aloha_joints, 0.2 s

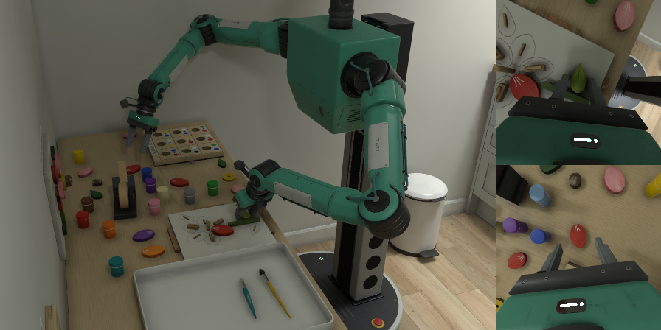R joints 84 62 -107 99 -105 44 17, 636 -353 84, 39 19 -90, 45 -89 0, 66. L joints 45 53 -78 125 -120 55 -11, 414 116 32, 9 -49 -87, -98 -18 0, 40. Torso joints 679. Base. Camera 957 1387 936, -35 -81 -47, -92 40 1
[0.788, 0.929, -1.368, 2.175, -2.096, 0.956, -0.196, 0.36, 1.472, 1.081, -1.874, 1.736, -1.830, 0.761, 0.299, 0.60, 0.679, 0.000, 0.000, 0.000]

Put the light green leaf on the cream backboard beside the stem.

[0.816, 0.922, -1.350, 2.214, -2.084, 1.003, -0.163, 0.45, 1.472, 1.081, -1.874, 1.737, -1.831, 0.761, 0.299, 0.60, 0.679, 0.000, 0.000, 0.000]
